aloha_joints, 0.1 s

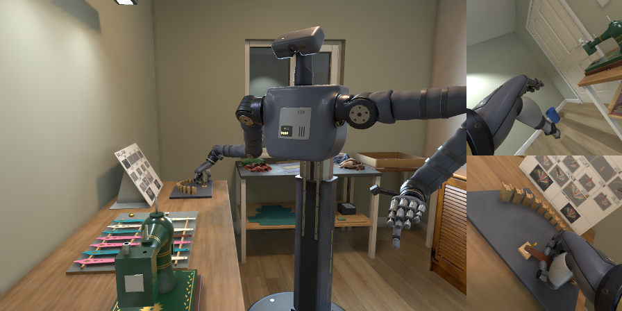R joints -48 20 94 60 84 -75 -76, -124 -697 19, 2 0 -100, 86 -51 1, 6, tips 18 32 106, 18 61 108, 7 44 70, -10 41 62, -21 39 57. L joints -13 98 -66 132 -77 -77 145, 337 379 153, 72 0 -70, -70 0 -72, 96, tips 15 12 123, 21 -106 124, 4 -106 125, -13 -107 122, -28 -104 102. Torso joints 709. Base. Camera 1126 480 459, -79 -60 -16, -60 80 -1
[-0.234, 1.716, -1.146, 2.311, -1.342, -1.351, 2.523, 1.00, 0.015, 0.012, 0.123, 0.021, -0.106, 0.124, 0.004, -0.106, 0.125, -0.013, -0.107, 0.122, -0.028, -0.104, 0.102, -0.845, 0.350, 1.638, 1.042, 1.463, -1.302, -1.323, 0.06, 0.018, 0.032, 0.106, 0.018, 0.061, 0.108, 0.007, 0.044, 0.070, -0.010, 0.041, 0.062, -0.021, 0.039, 0.057, 0.709, 0.000, 0.000, 0.000]

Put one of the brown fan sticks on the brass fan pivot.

[-0.234, 1.716, -1.147, 2.310, -1.342, -1.351, 2.523, 1.00, 0.015, 0.012, 0.123, 0.021, -0.106, 0.124, 0.004, -0.106, 0.125, -0.013, -0.107, 0.122, -0.028, -0.104, 0.102, -0.845, 0.349, 1.638, 1.044, 1.463, -1.301, -1.322, 0.04, 0.018, 0.033, 0.106, 0.018, 0.059, 0.107, 0.007, 0.044, 0.070, -0.010, 0.041, 0.063, -0.021, 0.040, 0.057, 0.709, 0.000, 0.000, 0.000]
